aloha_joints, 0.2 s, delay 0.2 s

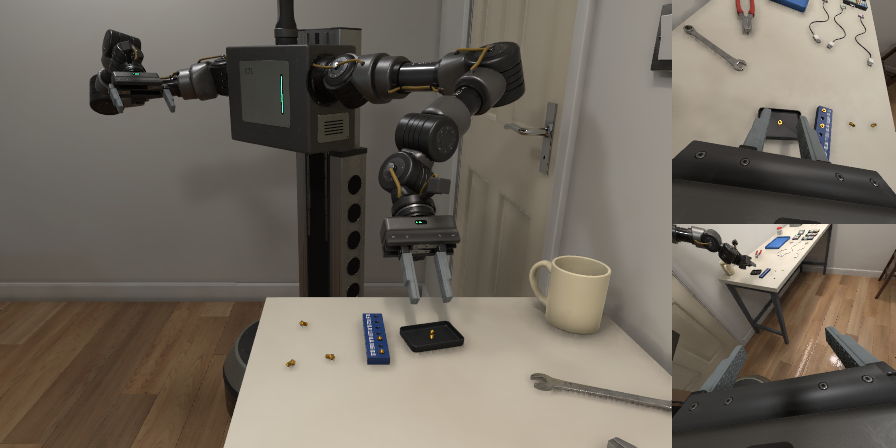R joints 75 44 -43 136 -64 4 -76, 432 -74 276, 20 85 -49, 98 -20 4, 110. L joints 37 97 -61 103 -34 -42 -43, 428 760 65, 49 60 -63, 78 -62 0, 37. Torso joints 629. Camera 985 1123 386, -67 -67 -31, -71 71 0
[0.643, 1.689, -1.057, 1.805, -0.589, -0.733, -0.748, 0.34, 1.305, 0.761, -0.747, 2.371, -1.125, 0.064, -1.322, 1.00, 0.629]

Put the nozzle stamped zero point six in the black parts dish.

[0.748, 1.771, -1.048, 1.988, -0.792, -0.775, -0.595, 0.54, 1.303, 0.760, -0.748, 2.371, -1.124, 0.063, -1.324, 1.00, 0.630]
